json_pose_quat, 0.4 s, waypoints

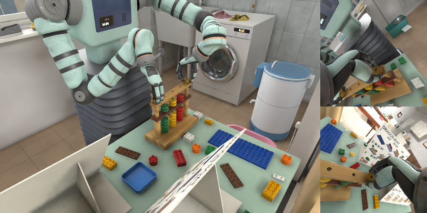R 398 -107 930, 0 0 -100, 88 -47 0, 22, tips 13 22 105, 20 57 105, 6 56 105. L 398 82 930, 0 0 -100, 98 20 0, 23, tips 13 -21 104, 20 -56 105, 6 -56 106. Base. Camera 832 -581 1320, -55 63 -55, 76 65 -3
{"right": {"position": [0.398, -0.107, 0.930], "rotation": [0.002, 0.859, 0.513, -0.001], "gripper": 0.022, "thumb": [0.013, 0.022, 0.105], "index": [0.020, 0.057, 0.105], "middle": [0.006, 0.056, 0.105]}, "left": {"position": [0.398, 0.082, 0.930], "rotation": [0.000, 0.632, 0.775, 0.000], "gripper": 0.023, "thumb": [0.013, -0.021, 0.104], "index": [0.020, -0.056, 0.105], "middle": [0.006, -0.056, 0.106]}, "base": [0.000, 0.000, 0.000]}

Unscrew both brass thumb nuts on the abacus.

{"right": {"position": [0.399, -0.107, 0.930], "rotation": [0.002, 0.856, 0.516, -0.001], "gripper": 0.005, "thumb": [0.014, 0.033, 0.102], "index": [0.020, 0.050, 0.104], "middle": [0.005, 0.051, 0.104]}, "left": {"rotation": [0.000, 0.625, 0.781, -0.001], "gripper": 0.005, "thumb": [0.013, -0.032, 0.102], "index": [0.019, -0.051, 0.103], "middle": [0.005, -0.049, 0.102]}}
